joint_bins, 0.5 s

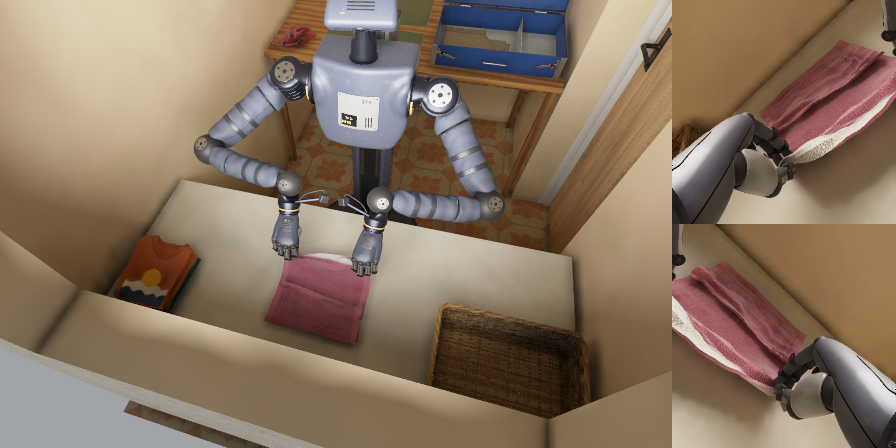R joints 59 43 -78 124 28 -82 73, 483 -110 70, 4 0 -100, 99 10 4, 0, tips 16 46 121, 21 54 124, 4 58 125, -13 53 122, -28 55 109. L joints 47 38 -65 123 24 -87 65, 482 97 70, 4 -1 -100, -99 11 -4, 1, tips 17 -42 122, 21 -59 125, 4 -58 124, -13 -54 122, -27 -57 110. Torso joints 657. Base. Camera 1022 234 1110, -53 -20 -82, -27 96 -6

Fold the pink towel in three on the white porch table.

145 118 141 100 168 126 104 0 128 128 128 128 128 128 128 128 128 128 128 128 128 128 128 147 117 140 101 161 121 109 0 128 128 128 128 128 128 128 128 128 128 128 128 128 128 128 128 128 128 128
